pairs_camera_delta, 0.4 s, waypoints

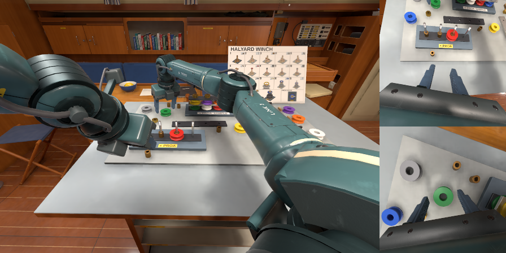R -112 -85 723, -14 68 72, 85 -29 44, 70. L -110 38 364, 14 36 92, 97 13 -20, 38. Base. Head -40 33. Camera 369, 0 -83 -55

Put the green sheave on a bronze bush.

R: position x=+1 y=+14 z=+10 rotation rx=+0.1 ry=+0.1 rz=+0.1 grip=-45 | L: position x=+0 y=+0 z=+0 | base forward=+0 left=+0 turn_left=+0.0
